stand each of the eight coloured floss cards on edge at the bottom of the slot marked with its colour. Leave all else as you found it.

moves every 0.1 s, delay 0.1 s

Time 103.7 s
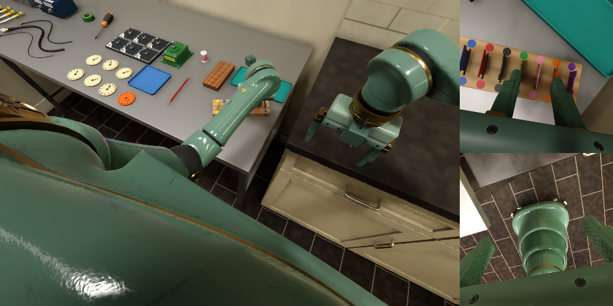C562 R562599305500600500585500447110e611524255 L521634377498585552600500505037e475602295

L482470473
L484479477500499501500e502505481
L488487483e500503487
L494494491
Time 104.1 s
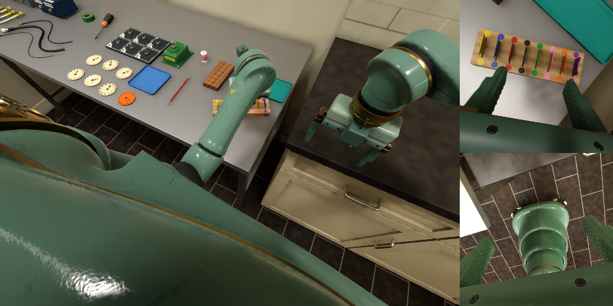C562 R562599305500600500585500447110e611524255 L514619367498585552600499505070e476605286

hold
hold
hold
hold
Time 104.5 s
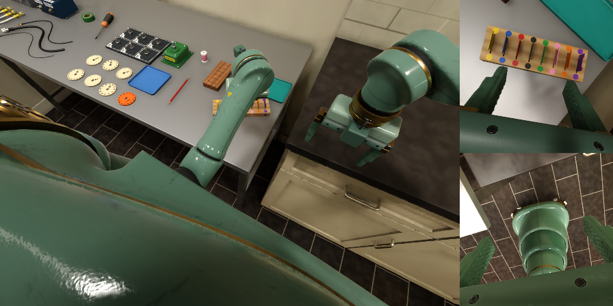C562 R562599305500600500585500447110e611524255 L512618364497585552600500505070e476605284

hold
hold
hold
hold
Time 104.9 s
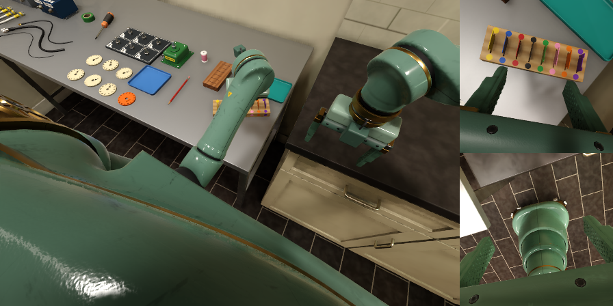C562 R562599305500600500585500447110e611524255 L512618364497585552600500505070e476605284

hold
hold
hold
hold
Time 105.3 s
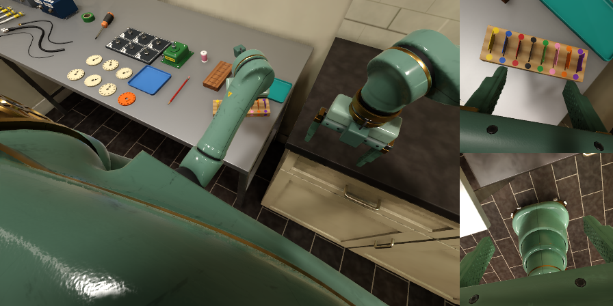C562 R562599305500600500585500447110e611524255 L512618364497585552600500505070e476605284

done
